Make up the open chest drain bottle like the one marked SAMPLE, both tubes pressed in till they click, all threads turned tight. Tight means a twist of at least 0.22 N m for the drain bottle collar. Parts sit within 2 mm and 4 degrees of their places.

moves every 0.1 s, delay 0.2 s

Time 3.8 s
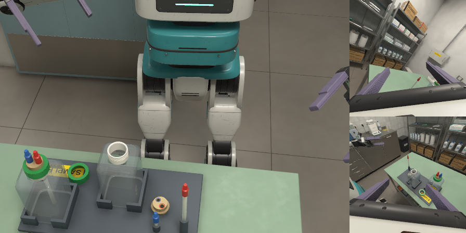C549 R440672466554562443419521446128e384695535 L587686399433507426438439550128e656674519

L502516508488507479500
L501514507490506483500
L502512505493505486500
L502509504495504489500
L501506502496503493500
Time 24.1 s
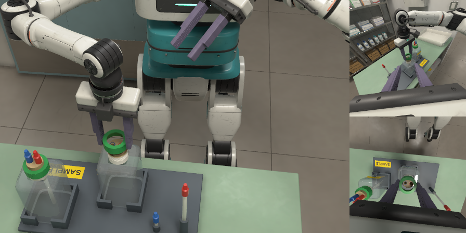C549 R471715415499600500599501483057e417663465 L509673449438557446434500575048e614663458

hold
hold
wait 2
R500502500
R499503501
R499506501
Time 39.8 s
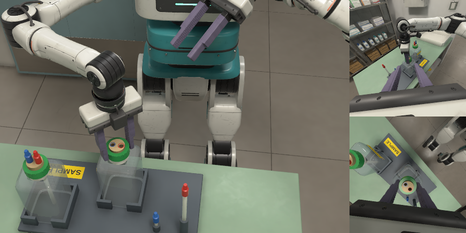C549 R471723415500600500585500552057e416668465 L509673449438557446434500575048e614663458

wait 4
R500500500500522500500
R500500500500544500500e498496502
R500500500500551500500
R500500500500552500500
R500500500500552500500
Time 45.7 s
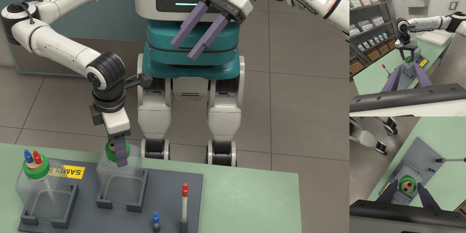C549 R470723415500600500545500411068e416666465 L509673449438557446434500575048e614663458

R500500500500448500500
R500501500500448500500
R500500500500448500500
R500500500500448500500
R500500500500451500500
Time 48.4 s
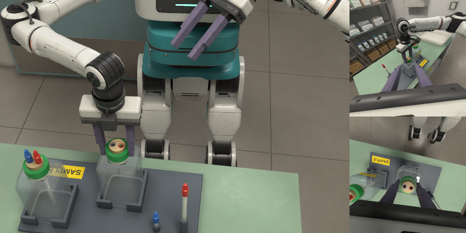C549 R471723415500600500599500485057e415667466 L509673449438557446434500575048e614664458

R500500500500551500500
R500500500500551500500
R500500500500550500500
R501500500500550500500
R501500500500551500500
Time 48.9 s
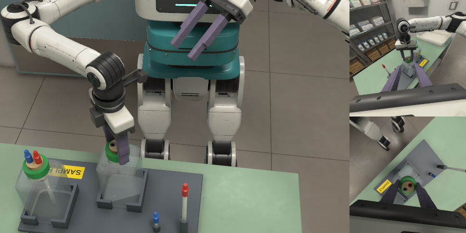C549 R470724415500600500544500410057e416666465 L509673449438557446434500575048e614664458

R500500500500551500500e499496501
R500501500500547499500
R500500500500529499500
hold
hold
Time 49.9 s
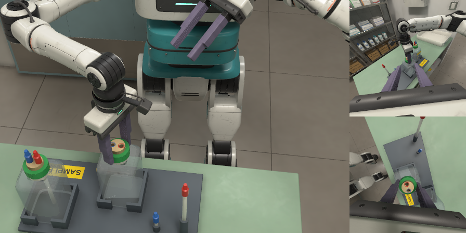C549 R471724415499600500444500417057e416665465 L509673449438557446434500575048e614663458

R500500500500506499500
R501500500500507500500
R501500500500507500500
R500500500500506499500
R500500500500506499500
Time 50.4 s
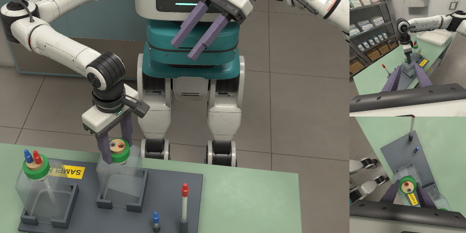C549 R471724415499600500434499425057e416665466 L509673449438557446434500575048e614663458

R500500500500507499500
R501500500500507500500
R501500500500507500500
R500500499500508499500
R500500499500508499500
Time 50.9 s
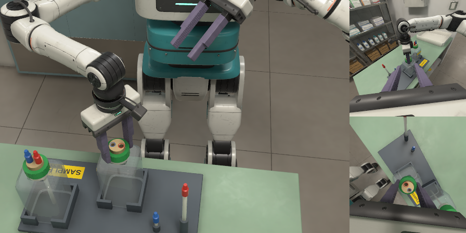C549 R471724415499600500426499433057e416665466 L509673449438557446434500575048e614663458

hold
hold
R501500500500502499511
hold
hold
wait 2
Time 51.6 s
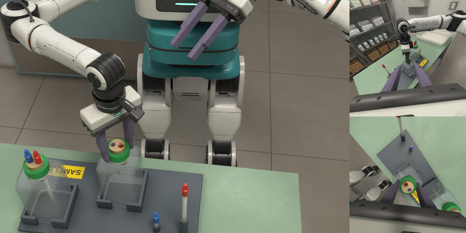C549 R470724415499600500421500438057e416665466 L509673449438557446434500575048e614663458

hold
R499500500
hold
hold
hold
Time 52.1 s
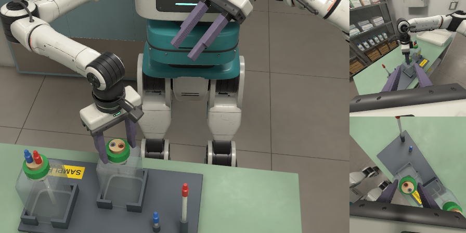C549 R471724415500600500420500440068e415665466 L509673449438557446434500575048e614663458

R500494500 L499507494500500500488
R500487500 L498514488500499500500
R500481500 L498521482500498500500
R498478500499501500500 L497526478499498501500
R494476500496501498500 L495533473499498501500
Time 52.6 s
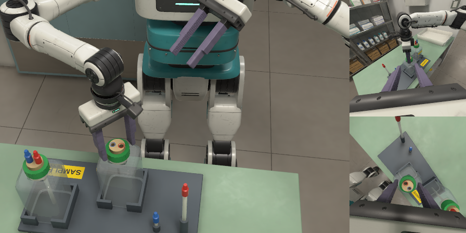C549 R471720415500600500420500440068e416664466 L508677445439557445433500574048e615666457

R490476501494501497500 L495537469499497501500
R486479502492502495500e478493519 L494539467499497501500
R483482502490503493500 L495539466499497501500e503526504
R480485502488503492500 L495540466499497501500e500524504
R477488502486504492500 L494540466499496501500
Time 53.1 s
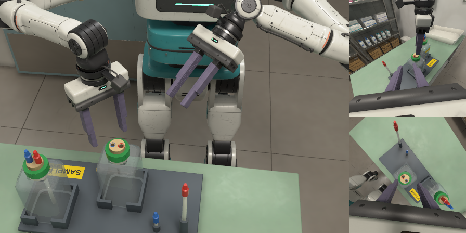C549 R466707416506599489418499442068e409659471 L506697429441556442430499571036e616681458

R476489502486504492500 L494540467499497501500
R476488503486503491500 L495539467498497501500
R477487503486503491500 L495540466498497501500
R476487502486504491500 L494540466499497501500e490520502
R476487502486504491500 L493540468499497501500e488518501
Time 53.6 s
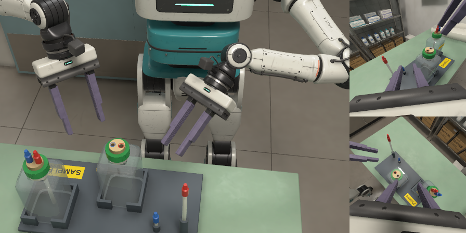C549 R453700417520590462414497448068e392664492 L503719410444554437426500567036e615695460

R476487503486503492500 L493539471499497501500e487520502
R476487503486503492500 L493535475499497501500e485519502
R477487503486504492500 L493531480499497501500e485516501
R479488503488503492500 L494524485
R482489502490502493500 L495517490
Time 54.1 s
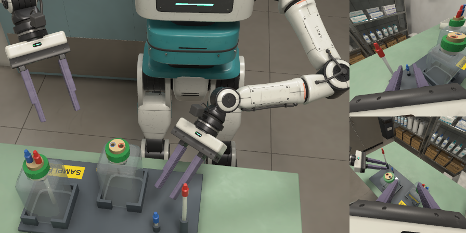C549 R439693418530572437411498455068e382670517 L499741395446552434422500563036e608706461

R486491501491502495500 L497510495500499501500
R490495502494502497500
R495497501497501498500
hold
hold
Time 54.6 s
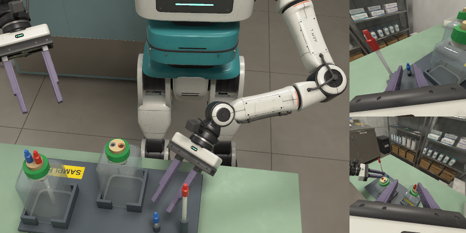C549 R432688420533558425409500459068e381674535 L497747391447551433421499561036e604710462

hold
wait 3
L498502498
L496504496
L495507494
L494509493
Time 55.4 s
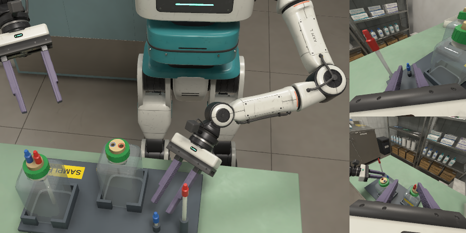C549 R431688420533557425409500459068e381674535 L497748390447551433421499561036e603711462

L494510492
L494509492
L495507493
L496505496
L498503498
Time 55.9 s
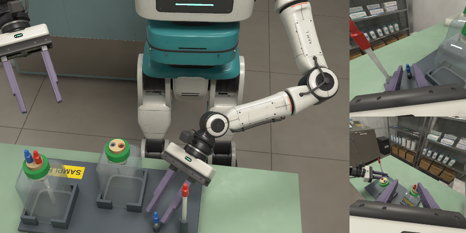C549 R431688420533557425409500459068e381674535 L493752386447552433421499561036e599712461

hold
hold
L500500500500500500464
hold
hold
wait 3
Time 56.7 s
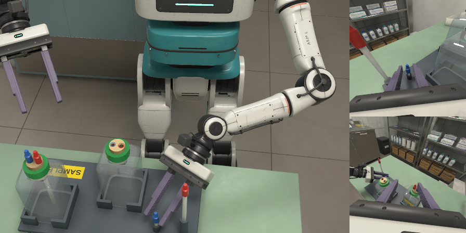C549 R431688420533557425409500459068e381674535 L493754386447552433421499561032e597713461

hold
hold
L500494500
L500487500
L500481500
L500476500
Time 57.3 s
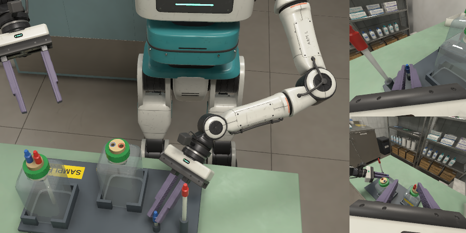C549 R431688420533557425409500459068e381674535 L493752386447551433421499561014e597713461

L499469502e502483492
L497463503e501479490
L495458505e499478490
L493455507e497478491
L491454509e494475490
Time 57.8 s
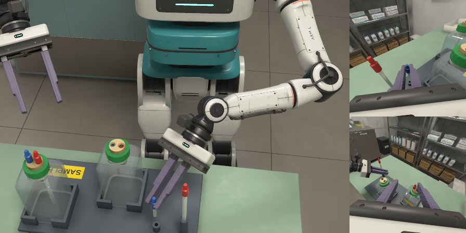C549 R431688420533557425409500459068e381674535 L492735387447551432421499561014e598705457

L491453510
L490453511
L487456513
L484463517
L480470521
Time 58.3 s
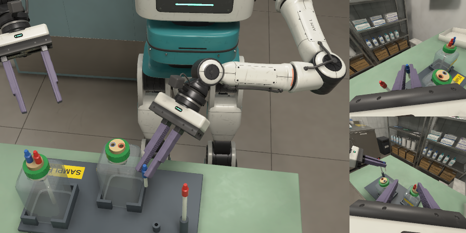C549 R431688420533557425409500459068e381674535 L487709392447551433421499562014e595692452

L476480526
L473489529
L474496528
L477500525
L482503520
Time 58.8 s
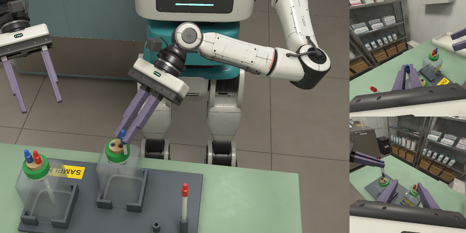C549 R431688420533557425409500459068e381674535 L474697406447552433421499561014e584684449

L487504515
L492503508
hold
hold
hold
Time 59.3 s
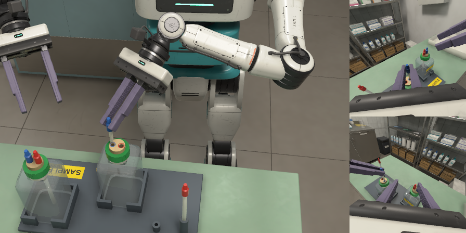C549 R431688420533557425409500459068e381674535 L467699414447551432421499561014e574685449

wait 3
L500502500
L500503500
L500506500e501499500
L500508501500500499500
L500511501
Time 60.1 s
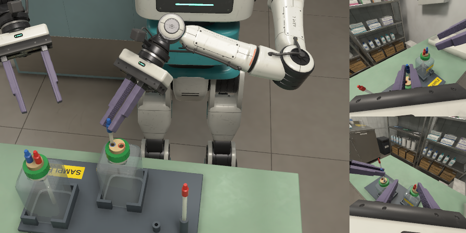C549 R431688420533557425409500459068e381674535 L467700414447551433421499561014e574685449

L500514500
L500516500
L500516500
L501516500
L501514500
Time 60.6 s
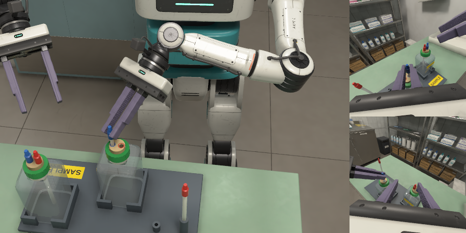C549 R431688420533557425409500459068e381674535 L467707414447552433421500561014e575687449

L500512500
L500510500
L500508500
L500510500
L500512500
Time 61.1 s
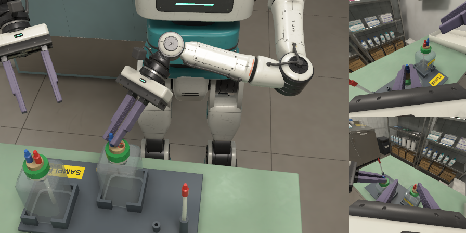C549 R432688420533557425409500459068e381674535 L467713414447551432421500561014e576692450

L500514500
R499501499
hold
R499501499 L500511500
L500509500
L500505500
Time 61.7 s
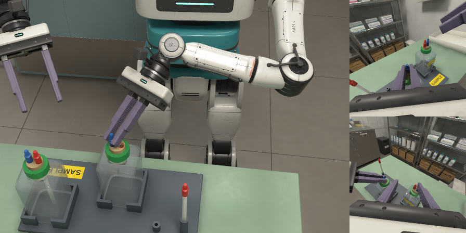C549 R432688420533557425409500459068e381674536 L467713414447550432421500561014e576693451

L500501500
L500499500
L500497500
hold
L500497500
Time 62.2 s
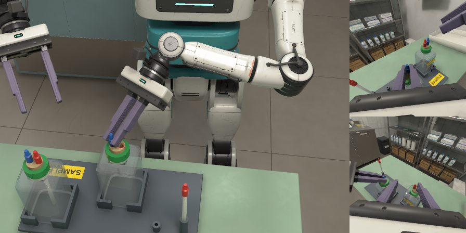C549 R431688420533557425409500459068e381674536 L467713414447552433421500561014e576692450

hold
hold
hold
L500501500
L500502500500500500512
hold
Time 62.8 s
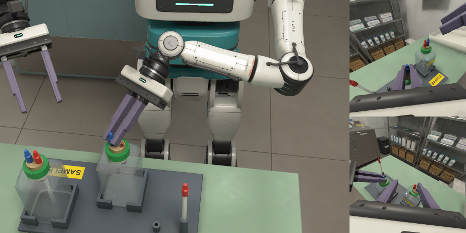C549 R431688420533557425409500459068e381674536 L467712414447552433421500561014e576691450

hold
hold
hold
hold
L504497504
L507493508
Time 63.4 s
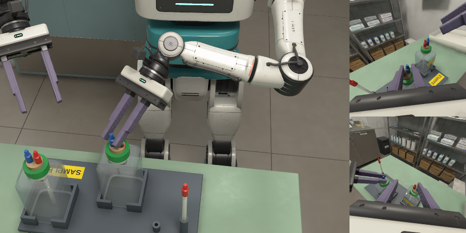C549 R431688420533557425409500459068e381674536 L467713414447552433421500561026e576692450

L511489510
L516488508500500500510
L522490503
L528492496e529493500
L533496487
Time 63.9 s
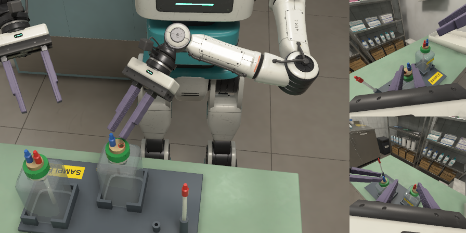C549 R431688420533557425409500459068e381674536 L472708418447552433421500561026e580690450

L536501478
L538505472
L539506469
L540507468
L539507469
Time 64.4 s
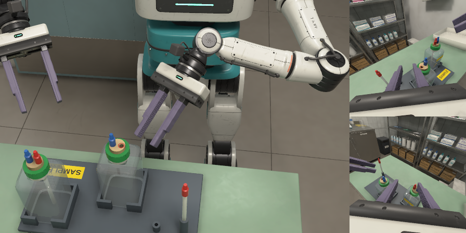C549 R431688420533557425409500459068e381674536 L490707409447552433421500562036e599689452

L535505472e529497513
L530505477e522496511
L523504482e517498509
L517503487e510499506
L509501492e505500503
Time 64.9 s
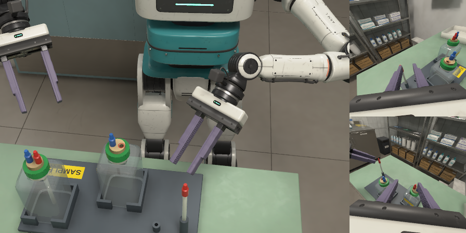C549 R431688420533557425409500459068e381674536 L510710393447552433421500562036e617689460

Le502500501
hold
hold
hold
hold
hold
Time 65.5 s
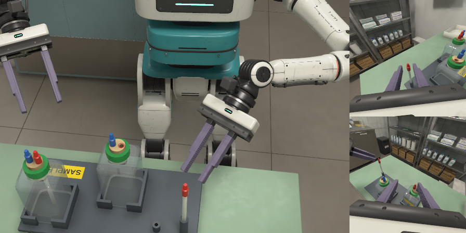C549 R431688420533557425409500459068e381674536 L515711389447552433421500561036e619689461

L499503498
L497505496
L495508494
L494509492
L493509492
L494509492
L495508494
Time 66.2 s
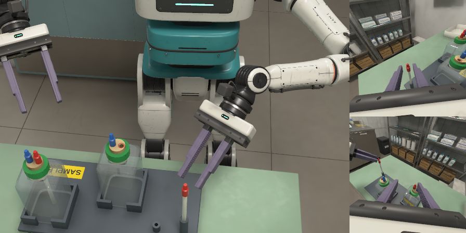C549 R431688420533557425409500459068e381674536 L513714387447552433421500561036e617691460

L497506495
L498503498
hold
L500500500
L500500500500500500464
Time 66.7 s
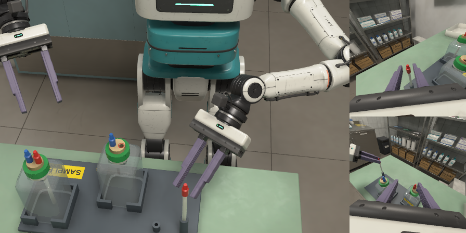C549 R431688420533557425409500459068e381674536 L510718384447552433421500561036e614692459

hold
L500500500
hold
hold
hold
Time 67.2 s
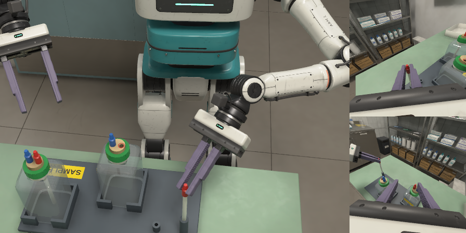C549 R431688420533557425409500459068e381674536 L510718384447552433421500561014e614693459

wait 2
L500494500
L500488500
L500482500
L499477500e500487497
L500471500e499482496
L500467500e499480496
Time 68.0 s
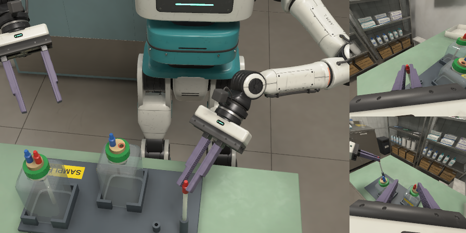C549 R431688420533557425409500459068e381674536 L510713384447552433421500561014e614690458

L500466500
L499466501500501500500
L496466503500503501500
L492467505500505500500
L487468509500508500500
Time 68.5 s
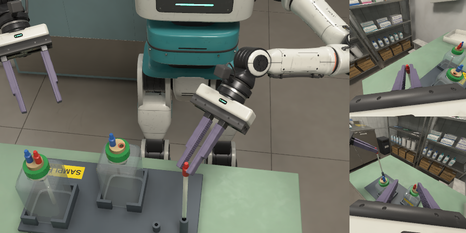C549 R431688420533557425409500459068e381674535 L510695384447552433421500562014e613680456

L483469513500511500500
L480470515500514500500
L476471518500517500500
L474472520499518501500
L474473520499518501500
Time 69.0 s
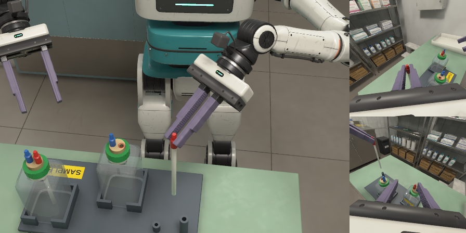C549 R431688420533557425409500459068e381674535 L503678390436552443434500575014e609672455

L473477521500518500500
L471482523500518500500
L470487524500518501500
L471493524500517500500
L473497522500515500500
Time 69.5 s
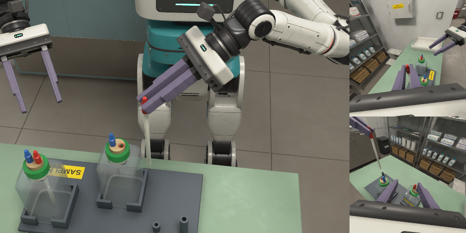C549 R431688420533557425409500459068e381674535 L487664401420551468463500593014e599668451

L476500520500513500500
L481502516500510500500
L486501511500507500500
L493500506500504501500
hold
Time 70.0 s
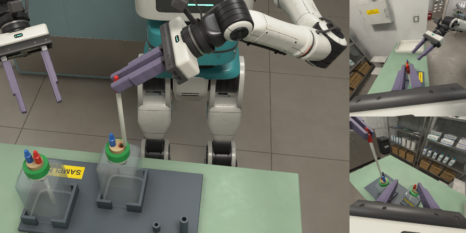C549 R431688420533557425409500459068e381674535 L474663413415552491489500599014e587668449

L501500500500500500500
hold
hold
hold
hold
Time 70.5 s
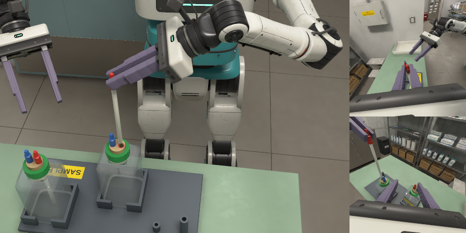C549 R431688420533557425409500459068e381674535 L472663415414551494493500600014e586668449

L500502500
L500504500
L500507500
L500510500
L500516500
L500521500
